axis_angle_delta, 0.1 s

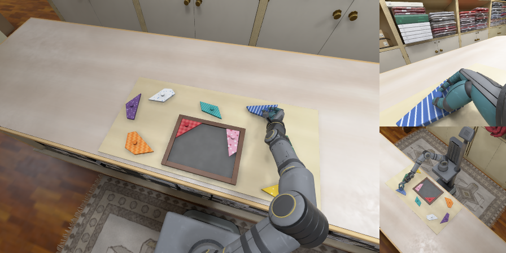R 697 -115 936, 64 53 -56, 64 -77 0, 6, tips 13 25 104, 14 50 106, 5 37 59. Base. Camera 174 44 1642, 44 20 -88, 29 -96 -7

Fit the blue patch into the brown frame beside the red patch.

position: 0.0 0.0 2.5; gripper: 0.0; thumb: 0.1 1.2 -0.3; index: 0.1 -1.0 -0.4; middle: 0.0 0.0 -0.2
base: 0.0 0.0 0.0
